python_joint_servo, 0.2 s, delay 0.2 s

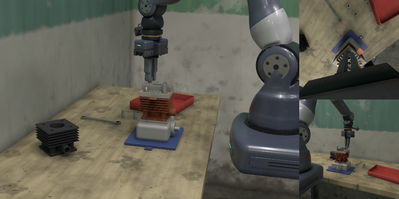R joints 20 27 96 0 57 -170, 439 -138 951, 0 0 -100, -51 -86 0, 12. Torso joints 490. Base. Camera 203 1101 1238, 18 -94 -27, -98 -20 3
arm.servo_j([0.353, 0.470, 1.678, 0.004, 0.995, -2.963])
arm.gripper.move(0.012)
torso.move(0.490)
base.move(0.000, 0.000, 0.000)

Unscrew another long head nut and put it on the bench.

arm.servo_j([0.352, 0.468, 1.683, 0.000, 0.986, -2.957])
arm.gripper.move(0.021)
